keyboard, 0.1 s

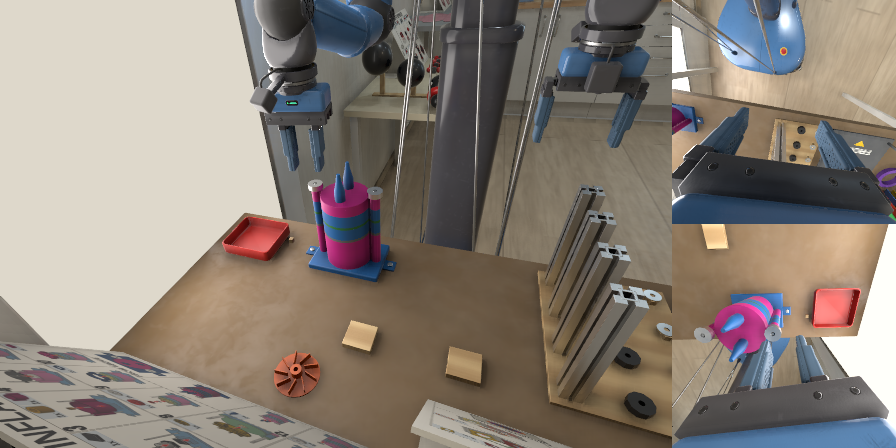R -73 264 533, 0 100 0, -98 -1 20, 34. L 359 249 523, 0 100 0, 93 0 -36, 94. Base. Camera 462, -5 60 80, 100 8 0

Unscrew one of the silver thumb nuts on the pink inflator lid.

R> d3 f4 s4 q1
